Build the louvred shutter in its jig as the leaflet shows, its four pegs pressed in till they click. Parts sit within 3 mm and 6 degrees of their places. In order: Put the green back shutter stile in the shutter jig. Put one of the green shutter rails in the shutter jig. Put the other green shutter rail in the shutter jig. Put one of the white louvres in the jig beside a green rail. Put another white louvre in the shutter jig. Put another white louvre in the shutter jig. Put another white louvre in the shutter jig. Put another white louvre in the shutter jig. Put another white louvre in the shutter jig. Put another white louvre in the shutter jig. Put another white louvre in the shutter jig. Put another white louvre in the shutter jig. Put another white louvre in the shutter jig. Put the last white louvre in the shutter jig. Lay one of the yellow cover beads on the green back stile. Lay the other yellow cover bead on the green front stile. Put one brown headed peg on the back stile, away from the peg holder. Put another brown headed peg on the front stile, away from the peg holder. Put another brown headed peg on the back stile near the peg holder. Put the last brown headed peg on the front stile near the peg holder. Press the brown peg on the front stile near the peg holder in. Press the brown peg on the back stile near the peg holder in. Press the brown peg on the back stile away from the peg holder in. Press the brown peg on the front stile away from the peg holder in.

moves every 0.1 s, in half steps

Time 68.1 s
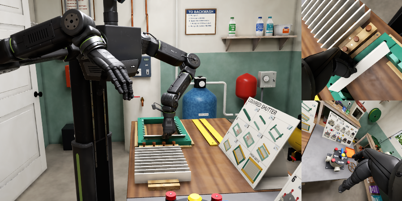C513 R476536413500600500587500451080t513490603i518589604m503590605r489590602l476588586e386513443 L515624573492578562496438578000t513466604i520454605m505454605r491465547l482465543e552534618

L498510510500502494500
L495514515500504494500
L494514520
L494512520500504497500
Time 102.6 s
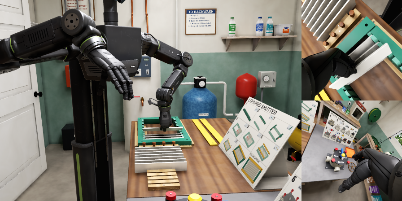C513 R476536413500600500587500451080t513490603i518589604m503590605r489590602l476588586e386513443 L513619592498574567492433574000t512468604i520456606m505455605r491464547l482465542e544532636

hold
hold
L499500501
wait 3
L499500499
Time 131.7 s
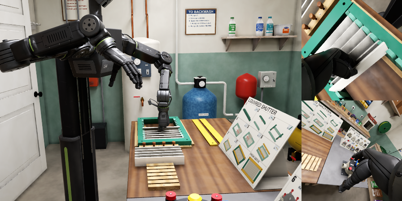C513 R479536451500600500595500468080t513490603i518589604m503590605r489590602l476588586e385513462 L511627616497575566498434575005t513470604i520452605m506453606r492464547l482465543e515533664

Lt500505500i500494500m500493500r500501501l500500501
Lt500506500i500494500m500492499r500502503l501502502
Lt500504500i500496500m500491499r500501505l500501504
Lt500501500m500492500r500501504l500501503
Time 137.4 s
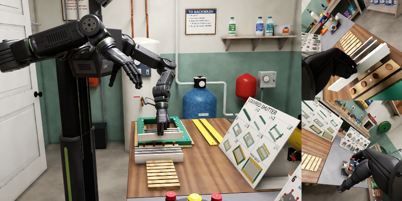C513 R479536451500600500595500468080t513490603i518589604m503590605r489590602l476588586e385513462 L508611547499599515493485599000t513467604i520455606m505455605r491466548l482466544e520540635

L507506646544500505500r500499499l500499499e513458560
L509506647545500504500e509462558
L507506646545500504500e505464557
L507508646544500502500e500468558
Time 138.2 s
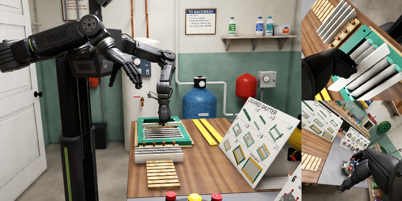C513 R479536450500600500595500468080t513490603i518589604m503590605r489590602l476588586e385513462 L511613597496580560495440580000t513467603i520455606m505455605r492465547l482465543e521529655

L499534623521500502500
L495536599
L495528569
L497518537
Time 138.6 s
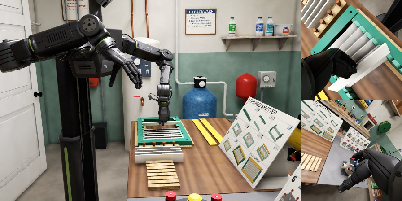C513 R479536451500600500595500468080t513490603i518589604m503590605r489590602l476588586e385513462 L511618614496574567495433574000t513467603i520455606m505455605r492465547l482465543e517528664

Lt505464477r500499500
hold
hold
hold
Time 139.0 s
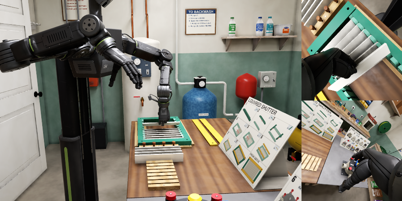C513 R479536450500600500595500468080t513490603i518589604m503590605r489590602l476588586e385513462 L511620616496574567495433574000t513467604i520455606m505455605r492464547l482465543e516529665

L497506508496494504500
L495512515494490508500
L495514521494488508500
L497514520
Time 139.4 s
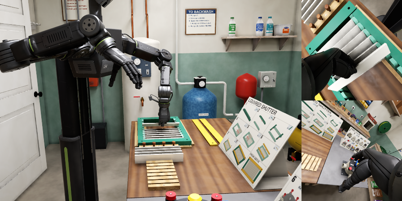C513 R479536450500600500595500468080t513490603i518589604m503590605r489590602l476588586e385513462 L510621617492575565495434575000t513467604i520455606m505455605r492464547l482465543e515529667

L500512517
L501510513500500503500
L504508510
L508504509499502501500
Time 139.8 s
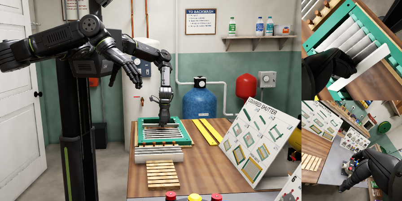C513 R479536451500600500595500468080t513490603i518589604m503590605r489590602l476588586e385513462 L511623620488575565494435575000t513467604i520455606m505455605r492464547l482465543e514529668

L506504509500504497500
L503504509
L497508508500502494500
L494510508500502494500
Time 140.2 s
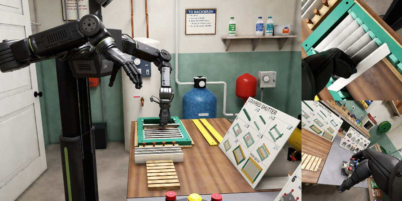C513 R479536451500600500595500468080t513490603i518589604m503590605r489590602l476588586e385513462 L511624621490576565495435575000t513467604i520455606m505455605r492464547l482465543e514529669

L493514515500502494500
L491516522499504496500
L493514521500504497500
hold
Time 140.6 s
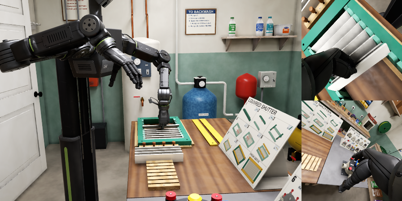C513 R479536451500600500595500468080t513490603i518589604m503590605r489590602l476588586e385513462 L510626623493576565494435576000t513467604i520456606m505455605r492464547l482465543e513530670

hold
hold
hold
hold
Lt503472486i496517492m499515491
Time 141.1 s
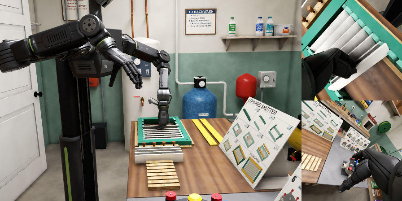C513 R479536451500600500595500468080t513490603i518589604m503590605r489590602l476588586e385513462 L510627624494576565495435575000t513467604i520455606m505455605r492464547l482465543e513530670

Lt501490496i499506497m500505497
Lt500501500i500499500m500499500
hold
Lt500501500i500498500m500498500
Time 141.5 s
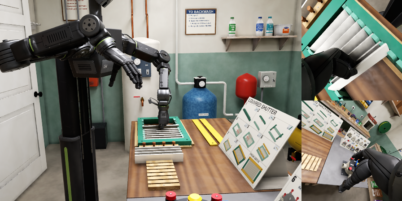C513 R479536451500600500595500468080t513490603i518589604m503590605r489590602l476588586e385513462 L510627624494576565495435575004t513470604i520454606m505453605r492464547l482465543e513530670

Lt500501500i500498500m500498500
Lt500505500i500493500m500494500r500501501l500501501
Lt500506500r500501504l500500502
Lt500503500r500501503l500501503
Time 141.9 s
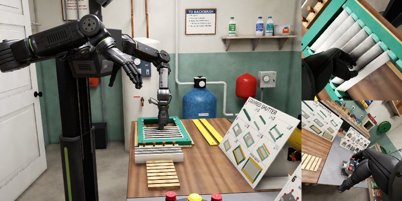C513 R479536451500600500595500468080t513490603i518589604m503590605r489590602l476588586e385513462 L510626624494576565495435575011t512474604i520450605m505450604r492465548l482465544e513530670

Lm500496501r500502503l501502504
L499500501i500497500m500496501r500501504l501502504
L499498504i500496500m500496501r500501504l500500503
L499494504m501495501r500499503l500500502
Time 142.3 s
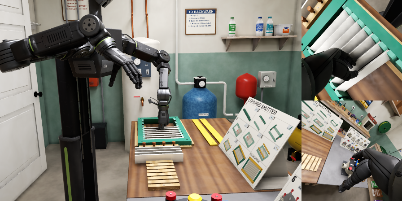C513 R479536451500600500595500468080t513490603i518589604m503590605r489590602l476588586e385513462 L510626624494576565495435575014t512474604i519448605m505448605r492466554l482467549e513530670

L499480504r500500502
L499464496497500500500i501498500m501496501l500500501
L498448469492500500500i500501500m500500501l500500501
L496444435484500498500m499502500e514482489
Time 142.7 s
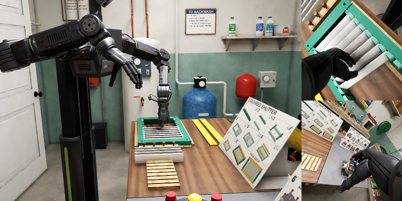C513 R479536451500600500595500468080t513490603i518589604m503590605r489590602l476588586e385513462 L510622623494577564495436576017t512474604i520445605m506444606r492466555l482467550e512528672

L495456399476500498500e522496468
L494476375469500497500i500501500e525512451
L493492363463500497500e522526442
L493498360460500496500m500501500e519532440
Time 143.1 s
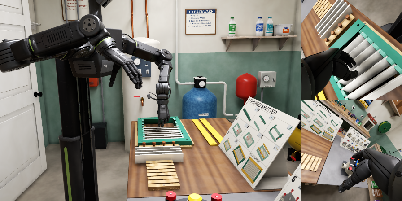C513 R479536450500600500595500468080t513490603i518589604m503590605r489590602l476588586e385513462 L510617601496587550494450586015t512474604i520447605m505446605r492466555l482467550e516529665

L491500358460500496500
L490500360460500496500
L491500358460500496500
L491502358459500498500
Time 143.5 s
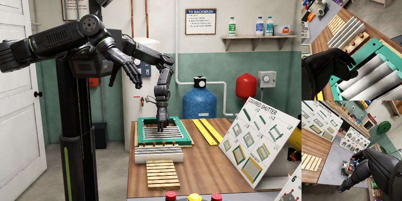C513 R479536451500600500595500468080t513490603i518589604m503590605r489590602l476588586e385513462 L508617578497595530493469595015t512474604i520447605m505447605r492466555l482467550e518535655

L491502358459500498500
L491502358459500495500e493546426
L491502358459500495500
L491502358459500495500
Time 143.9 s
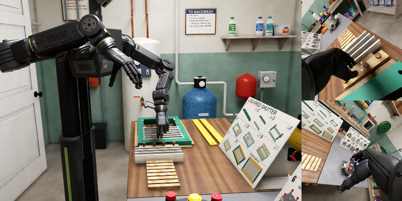C513 R479536450500600500595500468080t513490603i518589604m503590605r489590602l476588586e385513462 L507618557499599512493488599015t512474604i520447605m505447605r492466555l482467550e518542643

L491504358460500496500
L491508361462500495500
L492522371469500497500
L492538388477500497500
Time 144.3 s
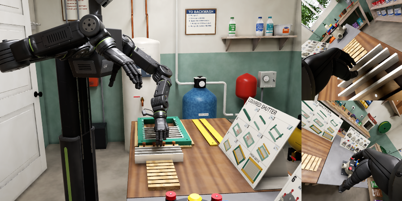C513 R479536450500600500595500468080t513490603i518589604m503590605r489590602l476588586e385513462 L506620531500600490493510599015t512474604i520447605m505447605r492466555l482467550e513550630

L496550424
L496552459
L499540487
hold
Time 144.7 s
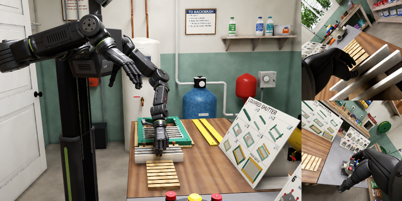C513 R479536450500600500595500468080t513490603i518589604m503590605r489590602l476588586e385513462 L506627523501599487493513599015t512474604i520447605m505447605r492466555l482467550e508555620

hold
hold
hold
Lt500499500i500502500m500503500
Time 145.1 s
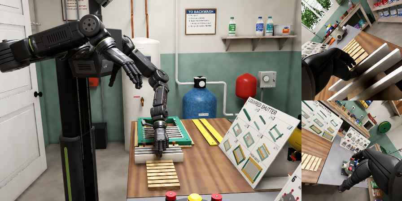C513 R479536450500600500595500468080t513490603i518589604m503590605r489590602l476588586e385513462 L506628523501599486493514599015t512474604i520447605m505447605r492466555l482467550e508556620

Lt500496500i500504500m500505500
Li500505500m500505500
Li500505500m500505499
Lt500497500i500505500m500505500
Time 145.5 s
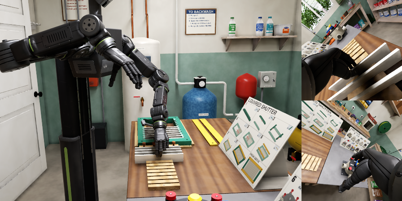C513 R479536450500600500595500468080t513490603i518589604m503590605r489590602l476588586e385513462 L506628523501599486493514599006t513471604i520452605m505452605r492466555l482467550e508556620

Lt500497500i500505500m500505500
Lt500501500i500505500m500501500
Lt502486495i498506497m500506496r500500499l500500499
Lt504470485i497513493m499513491r500500498l500500498
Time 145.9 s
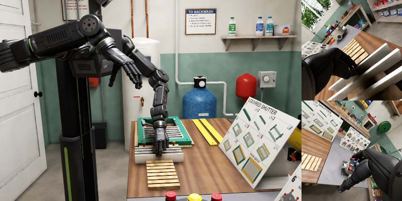C513 R479536450500600500595500468080t513490603i518589604m503590605r489590602l476588586e385513462 L506628523501599486493514599002t513470604i520456605m505456605r492466555l482467550e508556620

Lt506460475i495518489m498518488r500500497l501500498
L499494501t506463476l501499498
L499474501t506462475m498518488r500500498l501499498
L497448503t506463476i494519489r500500498
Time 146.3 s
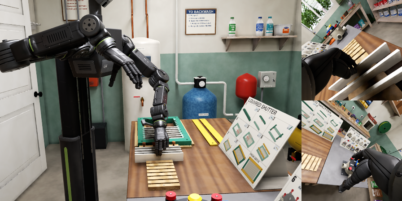C513 R479536450500600500595500468080t513490603i518589604m503590605r489590602l476588586e385513462 L506626523501599487493513599000t513468603i520456605m505456605r492466552l482466547e508556620

L498416513501500501500r500500498l500500498e536462523
L499398528506500500500
L504416565517500500500r500500498l500500498
L504448602530500502500
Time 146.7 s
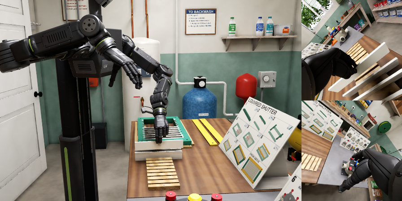C513 R479536450500600500595500468080t513490603i518589604m503590605r489590602l476588586e385513462 L506612528501600491493509599000t513468603i520456605m505456605r492466550l482466545e514549625

L506480630537500503500r500500498l500500498
L506496642541500505500e531446570
L507504646542500504500
L507506646542500504500r500499499l500499499
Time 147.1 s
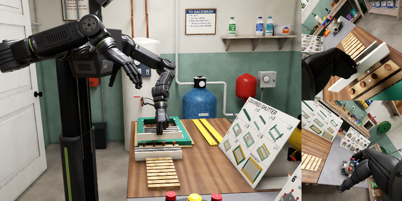C513 R479536451500600500595500468080t513490603i518589604m503590605r489590602l476588586e385513462 L507611551499599513493487599000t513468603i520456605m505456605r492466548l482466543e519541637

L507506646542502504500
L507506646544502505500
L507506646544500505500e505458559
L507508646544500505500r499499499e502460557
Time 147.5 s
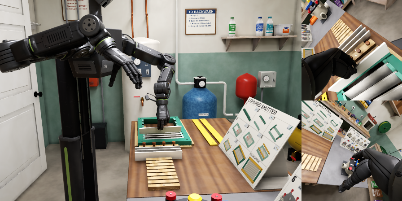C513 R479536450500600500595500468080t513490603i518589604m503590605r489590602l476588586e385513462 L509612575498594535494465593000t513468603i520456605m505456605r492466548l482465543e520535648

L507508646542500504500e498462558
L507508646542500504500e493466556
L506508647544500502500
L506510647541500502500
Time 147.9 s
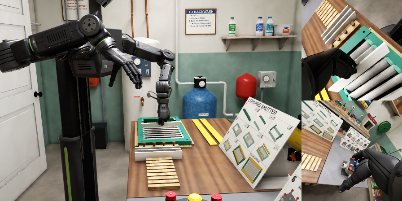C513 R479536450500600500595500468080t513490603i518589604m503590605r489590602l476588586e385513462 L510613595497585553494447585000t513468603i520456605m505456605r491465547l482465543e519529658

L502522643535500502500
L499532634525500503500
L497538612516500502500
L496534585
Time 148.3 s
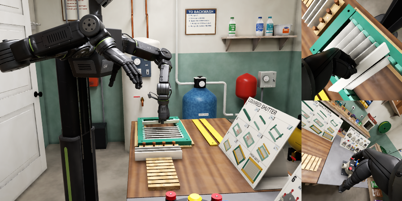C513 R479536451500600500595500468080t513490603i518589604m503590605r489590602l476588586e385513462 L510618619495575566495434575000t513468603i520456605m505456605r491465547l482465543e515527668

L496522551
hold
L498504510
hold
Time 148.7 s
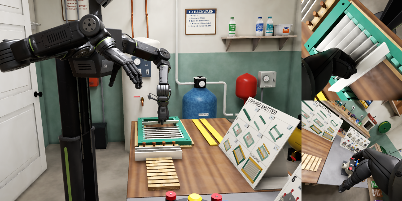C513 R479536451500600500595500468080t513490603i518589604m503590605r489590602l476588586e385513462 L510620624496575566495433574000t513468603i520456605m505456605r491465547l482465543e513527672

hold
hold
L498504510499498504500
L497510520497496508500
L497514523497496508500
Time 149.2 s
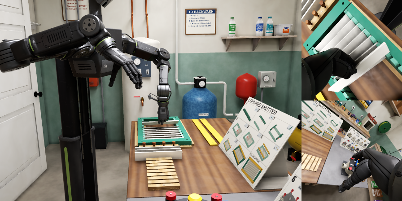C513 R479536451500600500595500468080t513490603i518589604m503590605r489590602l476588586e385513462 L510621625494575566495434575000t513468603i520456605m505456605r491465547l482465543e512527672

L495514521
L498512516499500504500
L501510513
L505508511
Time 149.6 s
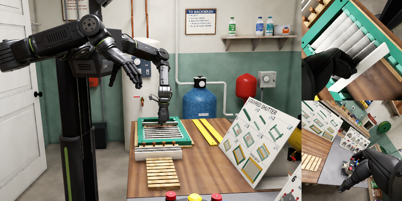C513 R479536451500600500595500468080t513490603i518589604m503590605r489590602l476588586e385513462 L510623627491575565497434575000t513468603i520456605m505456605r491465547l482465543e511527674

L508504509e506492497
L506504509500502497500e503498497
L501504507e503498497
L497506506500502494500
